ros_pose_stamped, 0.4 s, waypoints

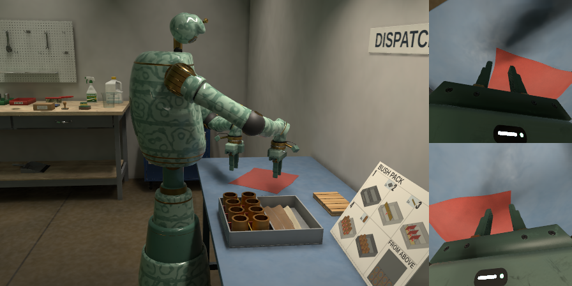R 466 -92 83, 0 0 -100, -56 -83 0, 36. L 286 23 83, -1 0 -100, 55 83 -1, 36. Base. Camera 9 -1692 634, 10 96 -24, 99 -10 1
right_pose: {position: {x: 0.4663, y: -0.0921, z: 0.0832}, orientation: {x: 0.956, y: -0.292, z: -0.002, w: 0.002}}
right_gripper: {position: 0.0363}
left_pose: {position: {x: 0.2863, y: 0.0230, z: 0.0831}, orientation: {x: -0.288, y: -0.957, z: 0.004, w: 0.004}}
left_gripper: {position: 0.0357}
base: {forward: 0.0000, left: 0.0000, turn_left: 0.000}

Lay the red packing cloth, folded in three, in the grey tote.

right_pose: {position: {x: 0.4604, y: -0.0896, z: 0.0138}, orientation: {x: 0.948, y: -0.317, z: 0.000, w: 0.000}}
left_pose: {position: {x: 0.2968, y: 0.0329, z: 0.0143}, orientation: {x: -0.321, y: -0.947, z: 0.002, w: 0.002}}
base: {forward: 0.0000, left: 0.0001, turn_left: 0.000}
